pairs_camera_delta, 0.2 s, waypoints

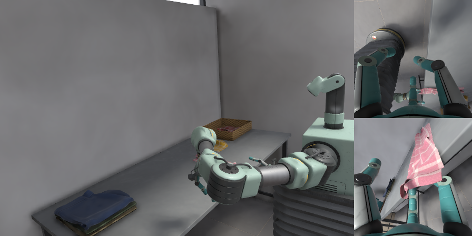R 440 311 1506, -87 0 50, 13 97 21, 67, tips 0 -79 146, 19 11 147, -20 11 146. L 127 297 1037, 12 94 33, -97 3 25, 63, tips 0 10 147, 43 -25 147, -50 -29 147. Base. Camera 1492, -8 -97 -24

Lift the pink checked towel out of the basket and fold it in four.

R: position x=-3 y=-5 z=+0 rotation rx=-0.7 ry=+0.5 rz=-1.7 grip=-1 thumb thumb_x=+0 thumb_y=+0 thumb_z=+0 index index_x=+0 index_y=+0 index_z=+0 middle middle_x=+0 middle_y=+0 middle_z=+0 | L: grip=-1 thumb thumb_x=+0 thumb_y=+0 thumb_z=+0 index index_x=+0 index_y=+0 index_z=+0 middle middle_x=+0 middle_y=+0 middle_z=+0 | base forward=+0 left=+0 turn_left=+0.0
